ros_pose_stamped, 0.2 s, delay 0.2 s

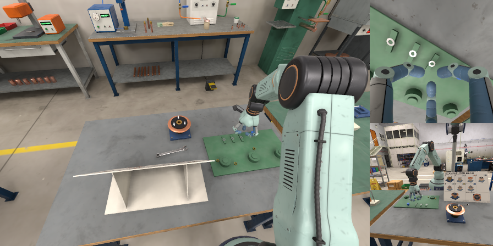R 505 -209 923, 0 0 -100, -2 -100 0, 25, tips 0 -22 133, 17 10 133, -17 10 133. Base. Camera 49 195 1551, 67 -13 -73, -18 -98 0
pose: {position: {x: 0.5048, y: -0.2089, z: 0.9232}, orientation: {x: 1.000, y: -0.009, z: 0.002, w: 0.000}}
gripper: {position: 0.0248}
thumb: {thumb_x: 0.0000, thumb_y: -0.0219, thumb_z: 0.1331}
index: {index_x: 0.0172, index_y: 0.0096, index_z: 0.1327}
middle: {middle_x: -0.0169, middle_y: 0.0097, middle_z: 0.1328}
base: {forward: 0.0000, left: 0.0000, turn_left: 0.000}

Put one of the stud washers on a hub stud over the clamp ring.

pose: {position: {x: 0.5048, y: -0.2089, z: 0.9078}, orientation: {x: 1.000, y: -0.009, z: 0.002, w: 0.000}}
gripper: {position: 0.0177}
thumb: {thumb_x: 0.0000, thumb_y: -0.0191, thumb_z: 0.1320}
index: {index_x: 0.0145, index_y: 0.0085, index_z: 0.1316}
middle: {middle_x: -0.0142, middle_y: 0.0086, middle_z: 0.1318}
base: {forward: -0.0002, left: 0.0001, turn_left: 0.000}
